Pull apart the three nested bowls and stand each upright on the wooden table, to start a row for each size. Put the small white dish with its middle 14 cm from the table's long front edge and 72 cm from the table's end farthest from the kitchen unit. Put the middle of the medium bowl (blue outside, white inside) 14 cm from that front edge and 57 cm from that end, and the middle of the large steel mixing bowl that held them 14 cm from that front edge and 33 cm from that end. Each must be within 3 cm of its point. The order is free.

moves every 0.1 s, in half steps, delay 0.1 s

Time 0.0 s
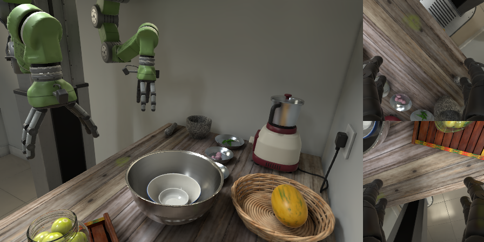C520 R430562374508600500430506429126t518426647i518574647m482574647r482426647e379519433 L466561464496600493470506595126t518574647i518426647m482426647r482574647e420518525

hold
R503496491496500501500t500506500i500494500m500494500r500506500 L507496501500500497500
R507490479489500503500t500512500i500489500m500489500r500511500 L518488504499500496500
R514484463482500505500t500511500i500489500m500489500r500511500 L533480504497500492500
R519480452477500506500t500509499i500490499m500490499r500510499 L547472503497500486500
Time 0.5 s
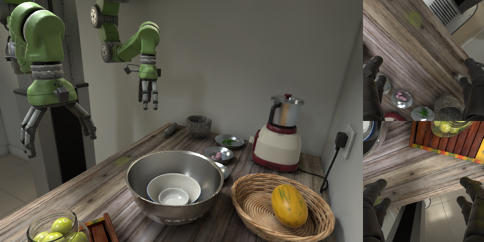C520 R431560371506600495430501428114t518435647i518565647m482565647r482435647e380519432 L469560464498600492470507595126t518574647i518426647m482426647r482574647e420517524

R523476442472500509500t500506500i500489500m500489500r500511500 L559466505495500482500
R526472433468500510500t500505500i500489500m500489500r500511500 L568462507495498482500
R527470429465500511500t500505500i500488500m500488500r500512500 L572458509494498480500
R527470426465500511500t500507500i500489500m500489500r500511500 L574458507495500479500
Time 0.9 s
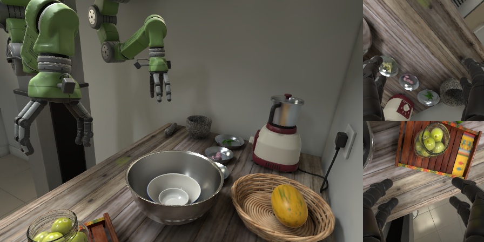C520 R436555357499597474431481430093t518443647i518552647m482552647r482448647e385520426 L483552465511599488470514594126t518574647i518426647m482426647r482574647e422517521

R531470430463500509500t500508500i500489500m500489500r500511500 L574458507495500479500
R538470434463498506500t500508500i500488500m500488500r500512500 L572458509495498479500
R550470440463494503500t500508500i500488500m500488500r500512500 L572458509494498477500
R561470448463492501500t500509500i500488500m500488500r500512500 L572458509494500477500
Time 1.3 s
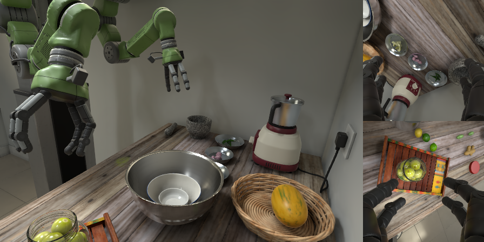C520 R443549341493586450433459438069t518453647i518538647m482538647r482462647e392520420 L500543466525595484473523594126t518574647i518426647m482426647r482574647e426517516

R569472455463490498500t500509500i500488500m500488500r500512500 L572458509495500479500
R571474458465488496500t500511500i500488500m500488500r500512500 L572458509495498479500
R574472458463488495500t500512500i500494500m500494500r500506500 L571458507494498477500e528494488
R576472459463488495500t500512500i500495500m500495500r500505500e515504495 L572456509494500477500e529496487
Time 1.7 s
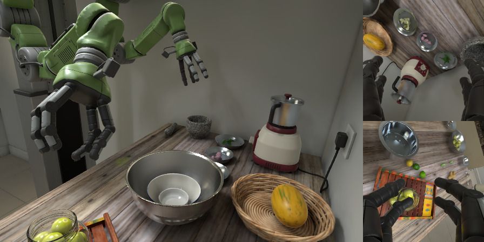C520 R458542330497571429437444446043t518465647i518524647m482524647r482476647e399522416 L516534467540590481476530592126t518574647i518426647m482426647r482574647e433517512

R579472468465486494500t500512500e511496497 L567460509494500480500e532500487
R584468476466484495500t500506498i500487496m500487496r500513496 L560464507495498482500
R589466489469482492500t500502500i500499500m500499500r500501500 L548470505495498485500
R592464503470480491500t500504499i500496499m500496499r500504499 L540476505496500487500
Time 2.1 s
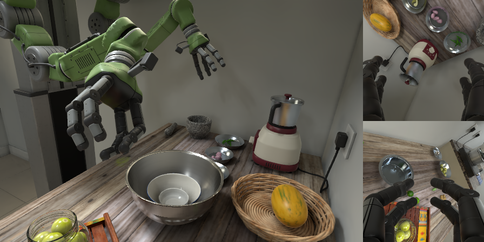C520 R476535322507551414440433456023t518478646i518516645m482516645r482484645e406521414 L531526468551583478480537591126t518574647i518426647m482426647r482574647e439517510

R592464514473478491500t500512497i500488496m500488496r500512496 L530482504498500490500
R594462518476476491500t500501501i500503501m500503501r500497501 L518486504498500493500
R592464520477476489500 L509490503
R588464518477476489500 L501496501
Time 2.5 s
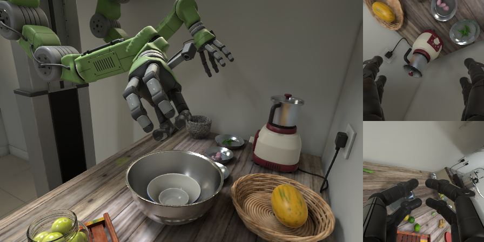C520 R498527324523533408442429460015t518483646i518513645m482513645r482487645e413520413 L537523469556579476483539590126t518574647i518426647m482426647r482574647e443517509

R579468516480478492500t500498500
R571472513481482493500
R558476512484484493500
R548480510486486495500
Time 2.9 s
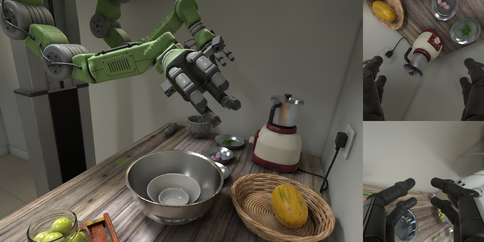C520 R515520327537518409444426463025t518479646i518520647m482520647r482480647e420519412 L537523468556579476483539590126t518574647i518426647m482426647r482574647e443517509

R531488508491490497500
hold
Re503510497 Le501498499
hold
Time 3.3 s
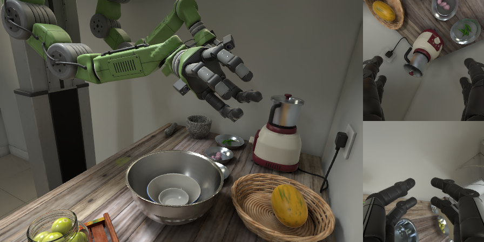C520 R521518328542513410445425463025t518479646i518520647m482520647r482480647e423518412 L537523468556579476483539590126t518574647i518426647m482426647r482574647e443517509

R497498500
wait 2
L499498501
R496498501
L496498501
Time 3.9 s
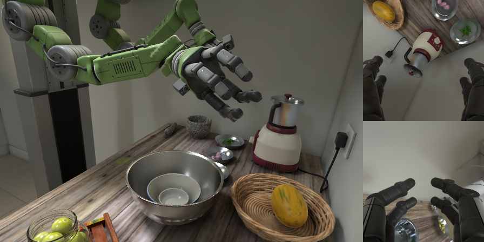C520 R521518328543513410445425463025t518479646i518520647m482520647r482480647e423519412 L537523468556579476483539590126t518574647i518426647m482426647r482574647e443517509

L496498501
hold
R497498500
hold
R501494501497500497500
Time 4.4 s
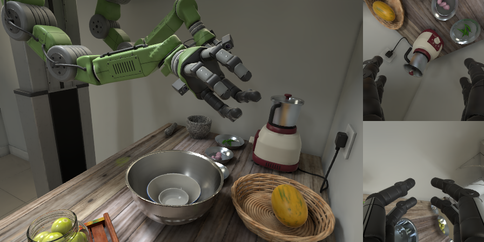C520 R521518328543513410445425463025t518479646i518520647m482520647r482480647e422519412 L537523469556579476483539590126t518574647i518426647m482426647r482574647e443517509

R507484504493496496500
R514472508489490495500
R524460512484484490500
R534450522479480488500
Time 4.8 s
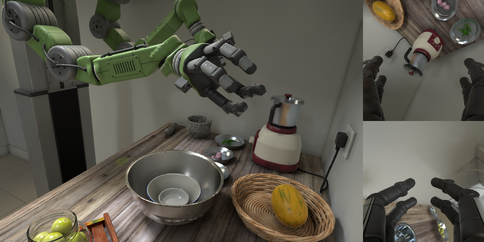C520 R523515329546507411444425465025t518479646i518520647m482520647r482480647e422519412 L537523469556579476483539590126t518574647i518426647m482426647r482574647e443517509

R543444533476474488500e503496500
R552442544474466489500e500492500
R558444558473458491500e500496497
R561454575473452493500
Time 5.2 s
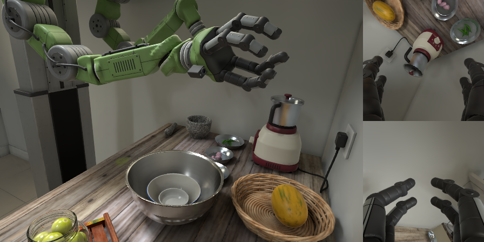C520 R533503335561489422444424467025t518479646i518520647m482520647r482480647e423519412 L537522469556579476483539590126t518574647i518426647m482426647r482574647e443516509

R564468592474448498500e500500500
R563486605477444506500e501496499 Le504508499
R556510612480440514500e500498497
R546532614485440521500e500500497
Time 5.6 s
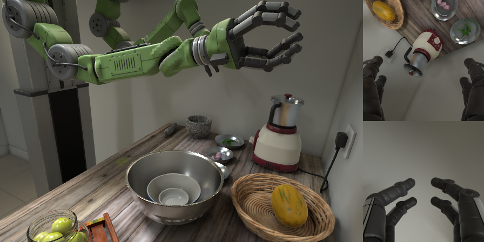C520 R548496355585477452457418463025t518479646i518520647m482520647r482480647e423518412 L537523469556579476483539590126t518574647i518426647m482426647r482574647e443516509

R534556611489444531500e500498497
R519576602492448540500
R504592590494454547500e501498496
R490600574495460551500
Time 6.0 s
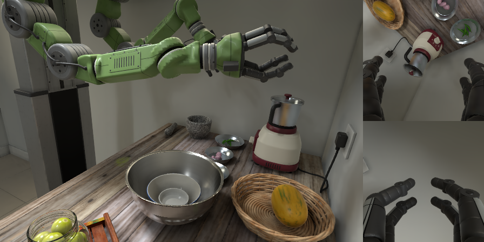C520 R557508379599494491491409459025t518479646i518520647m482520647r482480647e422518412 L537523469556579476483539590126t518574647i518426647m482426647r482574647e443517509

R478604557497468552500
R468600542497476552500
R462594528497482550500e506496497
R458580515497488544500e506502497 Le497496500
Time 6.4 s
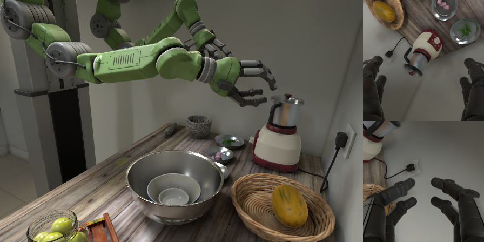C520 R553531393594531514534413464025t518479646i518520647m482520647r482480647e422517412 L537523469556579476483539590126t518574647i518426647m482426647r482574647e443517509

R458568506496494538500e504500499
R465550502498496531500e504496499
R472538500498498523500
R483520500497498514500
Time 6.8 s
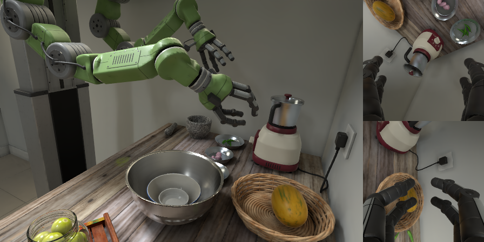C520 R545547395581556518558425468025t518479646i518520647m482520647r482480647e422517412 L537523469556579476483539590126t518574647i518426647m482426647r482574647e443516509

R492508500499500507500
hold
hold
hold
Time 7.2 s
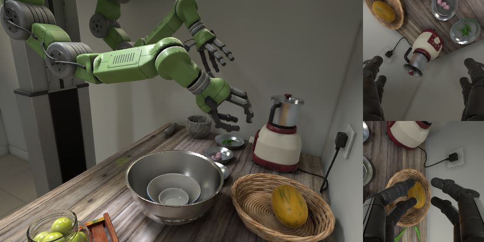C520 R543550395577561518563429469025t518479646i518520647m482520647r482480647e422517412 L537523469556579476483539590126t518574647i518426647m482426647r482574647e443516509

hold
R489506497499500507500
R477518495497500514500
R466528492495502523500
R459536488493502527500
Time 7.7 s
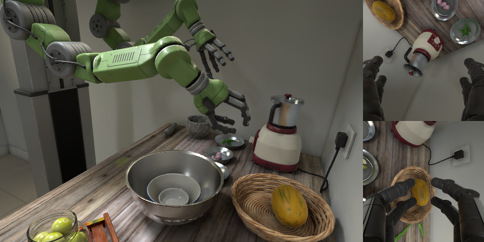C520 R540553394573567517568433470025t518479646i518520647m482520647r482480647e422517412 L537523469556579476483539590126t518574647i518426647m482426647r482574647e443516509

R453538485492504531500
R446542481492504534500
R442538477491506536500
R439536474489508537500
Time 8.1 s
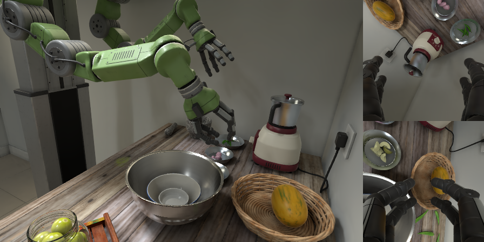C520 R529562390556582511581449471025t518479646i518520647m482520647r482480647e422516412 L537523469556579476483539590126t518574647i518426647m482426647r482574647e443516509

R439530471488510536500
R440524473488510533500
R447516474488510527500
R453512477489508523500
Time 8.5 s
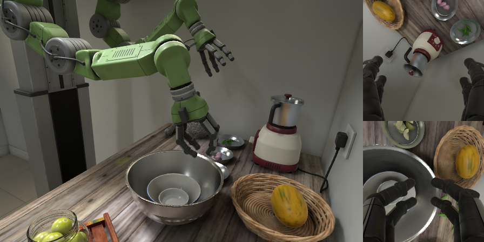C520 R516569384534594500589468468025t518479646i518520647m482520647r482480647e422514412 L537523469556579476483539590126t518574647i518426647m482426647r482574647e443516509

R460510481492506520500
R469506484493506516500
R479504488495504511500
R484504493496502507500
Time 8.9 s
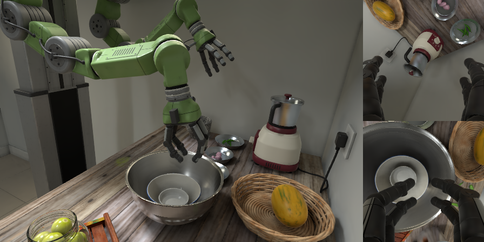C520 R508571380522597493591478465025t518479646i518520647m482520647r482480647e422514412 L537523469556579476483539590126t518574647i518426647m482426647r482574647e443516509

hold
hold
hold
hold
R497512500
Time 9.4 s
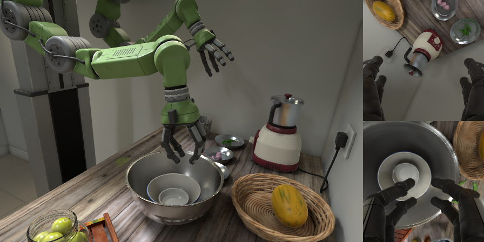C520 R506571379519598492591479465025t518479646i518520647m482520647r482480647e422514412 L537523469556579476483539590126t518574647i518426647m482426647r482574647e443516509

R496530499
R496550496
R494560494
R494568494
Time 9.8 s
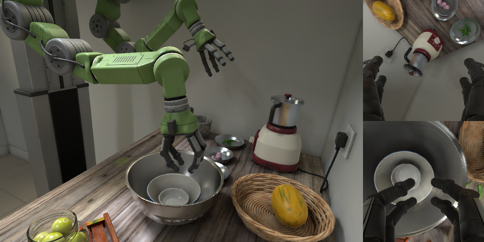C520 R506579378519598492591479465025t518479646i518520647m482520647r482480647e422515412 L537523469556579476483539590126t518574647i518426647m482426647r482574647e443516509

R494568494
R496564496
R496558496500502500500
R496550499
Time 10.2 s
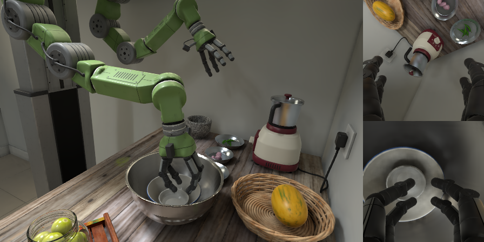C520 R505594377519598493592480465025t518479646i518520647m482520647r482480647e423517411 L537523469556579476483539590126t518574647i518426647m482426647r482574647e443516509

R496542499
R496534501
R496526501500500497500
R494518503
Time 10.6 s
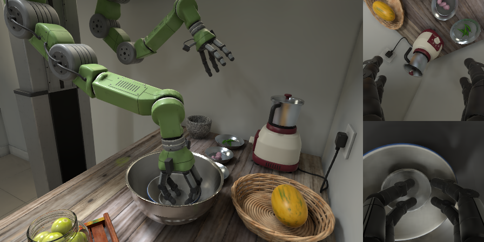C520 R505603377519598493591480464024t518479646i518519647m482520647r482480647e425518410 L537523469556579476483539590126t518574647i518426647m482426647r482574647e443516509

R496512501
R496506501i500502500
hold
hold
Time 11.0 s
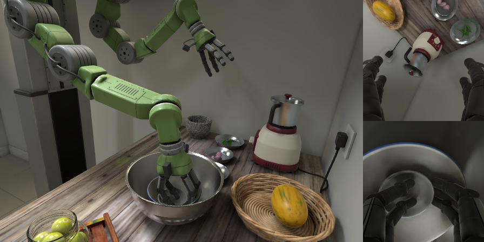C520 R504605377519598493591479465025t518479646i518520647m482520647r482480647e424519410 L537523469556579476483539590126t518574647i518426647m482426647r482574647e443516509

hold
hold
Ri500502500
hold
R500498500
Ri500503501
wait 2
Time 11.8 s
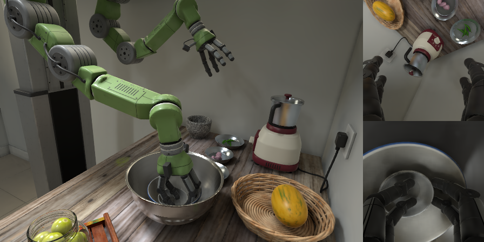C520 R504605377519598493591479465025t518479646i518520646m482520647r482480647e425519410 L537523469556579476483539590126t518574647i518426647m482426647r482574647e443516509

R503498500t500505500i500496500m500495500r500505500
R506500497i500495500
R506502497t500505500i500495500m500495500r500505500
R503502500t500505500i500496500m500495500r500505500
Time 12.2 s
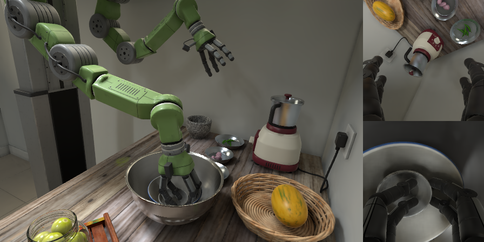C520 R505605377520598493591479464016t518484646i518516646m482516647r482484647e425518410 L537522469556579476483539590126t518574647i518426647m482426647r482574647e443516509

R503502500t500505500i500496500m500495500r500505500
Rt500505500i500496500m500499500r500506500
Rt500505500i500501500m500500499r500506499
Rt500506500r500507499
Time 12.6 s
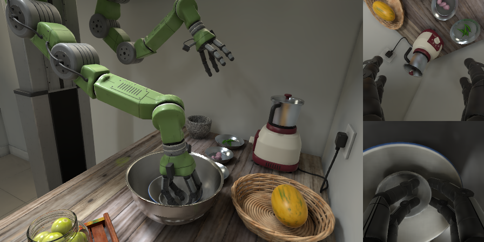C520 R506605377519598492591479464010t518487647i518514647m482515648r482486648e427518409 L537522469556579476483539590126t518574647i518426647m482426647r482574647e443516509

Rt500506499r500507499
Rt500507499r500507499
Rt500503499i500497499m500496499r500503499
Rt501510495i500484494m500484494r500514493
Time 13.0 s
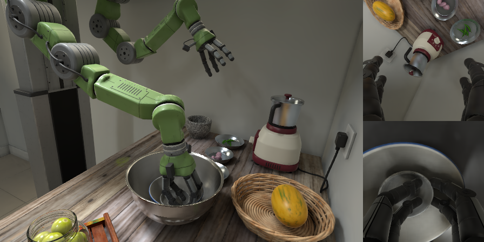C520 R506605377519598493591479464009t518492647i518517647m482518648r482490648e427518409 L537523469556579476483539590126t518574647i518426647m482426647r482574647e443516509

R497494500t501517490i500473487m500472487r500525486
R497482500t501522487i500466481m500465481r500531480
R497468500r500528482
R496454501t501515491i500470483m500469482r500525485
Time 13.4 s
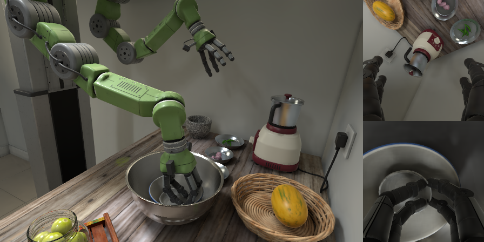C520 R506603376519598493591479465000t518498644i518512646m482513646r482497644e426518409 L537523469556579476483539590126t518574647i518426647m482426647r482574647e443516509

R494436503t501516491
R492422503i500472484m500471483r500524485
R487418504
R487420504
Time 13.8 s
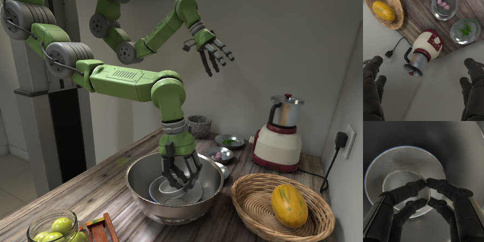C520 R505589377520598492591479465000t518498644i518511646m482512646r482497644e422517411 L537523469556579476483539590126t518574647i518426647m482426647r482574647e443516509

R489430503
R492442503e497494500
R492456503e500496500
R494466503e501494499
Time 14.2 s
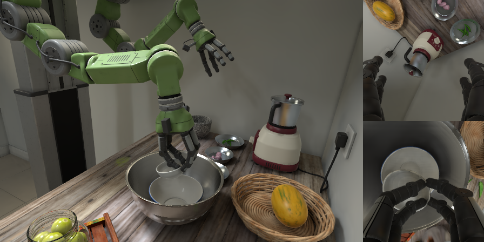C520 R503575378520598492591479464000t518498644i518511646m482512646r482497644e419516412 L537523469556579476483539590126t518574647i518426647m482426647r482574647e443517509

R496480501e504494499
hold
hold
hold
R486498500501500504500
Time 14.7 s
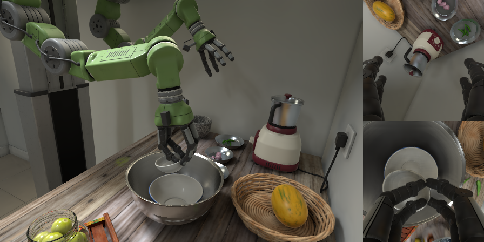C520 R503572378519598493591479464000t518498644i518511646m482512646r482497644e419515412 L537523469556579476483539590126t518574647i518426647m482426647r482574647e443516509

R470498499503500508500
R452498498504502513500
R438498498505502515500
R421498499506502520500
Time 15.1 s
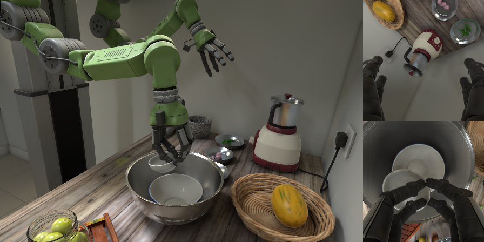C520 R497572378514599494592485464000t518498644i518511646m482512646r482497644e417515412 L537523469556579476483539590126t518574647i518426647m482426647r482574647e443516509

R409498499509504522500
R402502497509506525500
R399508495507506524500
R399520495507508518500
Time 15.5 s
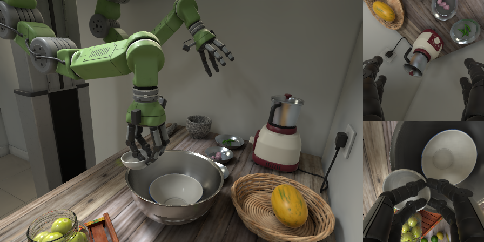C520 R478572378499600500592501461000t518497644i518511646m482512646r482497644e410515413 L537523469556579476483539590126t518574647i518426647m482426647r482574647e443516509

R401532496506510514500
R405542497503512508500
R412550499500512503500e442530525 Le501498499
R426560498499512501500
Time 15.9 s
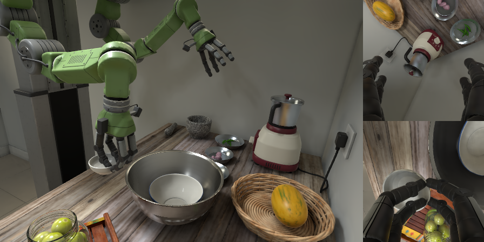C520 R457578377490599504588511455000t518497644i518511646m482512646r482497644e399517417 L537523469556579476483539590126t518574647i518426647m482426647r482574647e443516509

R442564500500508500500
R459566499500504500500
R475564500499504501500
R486556500499502501500
